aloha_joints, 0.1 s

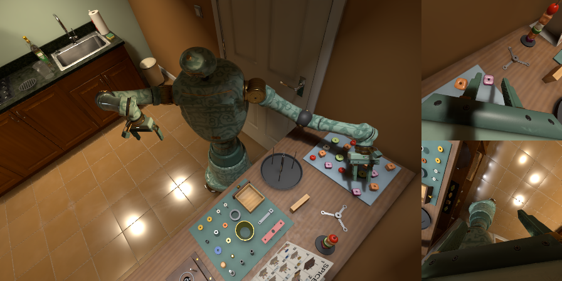R joints 136 53 -93 114 -106 134 -166, 365 -240 1241, 0 0 -100, 0 -100 0, 110. L joints 9 49 51 71 91 -97 -20, 399 719 975, 71 1 -70, -2 -100 -3, 44. Torso joints 345. Base. Camera 893 273 1980, -55 -23 -80, -14 97 -19
[0.165, 0.852, 0.893, 1.247, 1.596, -1.695, -0.343, 0.40, 2.370, 0.933, -1.632, 1.981, -1.854, 2.342, -2.891, 1.00, 0.345, 0.000, 0.000, 0.000]

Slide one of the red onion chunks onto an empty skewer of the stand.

[0.170, 0.847, 0.885, 1.240, 1.584, -1.683, -0.343, 0.40, 2.370, 0.932, -1.632, 1.981, -1.854, 2.342, -2.891, 1.00, 0.345, 0.000, 0.000, 0.000]
